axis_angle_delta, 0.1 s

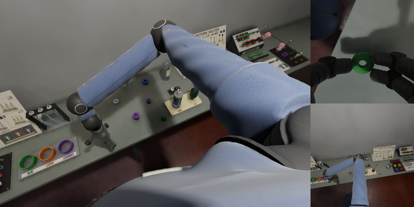R 490 130 55, 0 0 -100, 87 49 0, 26, tips 0 -26 159, 15 23 160, -15 23 160. Base. Head -21 57. Camera 123 -26 890, 51 -19 -84, -36 -93 0

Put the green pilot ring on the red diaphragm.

position: 0.6 -3.4 1.2; rotation: 0.03 0.03 1.00 2.0; gripper: 1.1; thumb: 0.0 0.3 -0.2; index: 0.0 -0.2 -0.1; middle: 0.0 -0.3 -0.1
base: 0.0 0.0 0.0
head: 0.2 0.0
